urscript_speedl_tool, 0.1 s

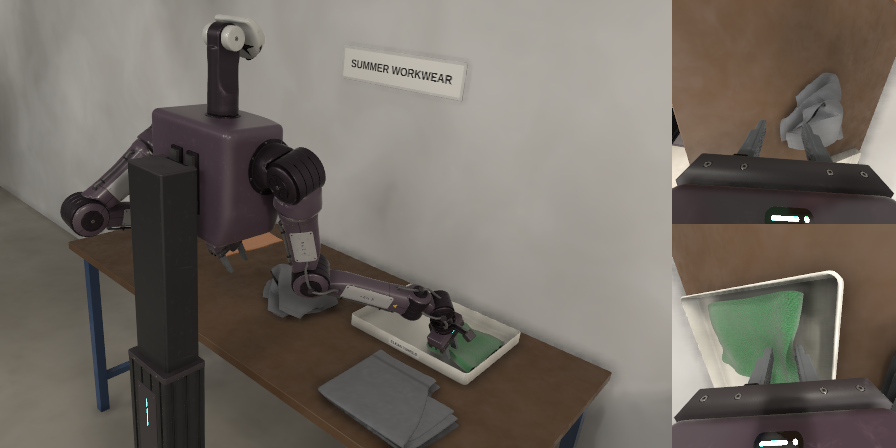R 399 912 1408, 34 87 36, -59 49 -64, 30. L -249 788 1627, 30 90 31, 62 -43 65, 50. Base. Camera 1757, 3 36 93, 100 -8 0

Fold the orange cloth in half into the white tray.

speedl(in_tool([0.008, 0.001, -0.068, 0.00, 0.00, 0.00]), a=5) # right
rq_move(185) # right
speedl(in_tool([0.000, 0.000, 0.000, 0.00, 0.00, 0.00]), a=5) # left
rq_move(139) # left
set_base([0.000, 0.000, 0.00])
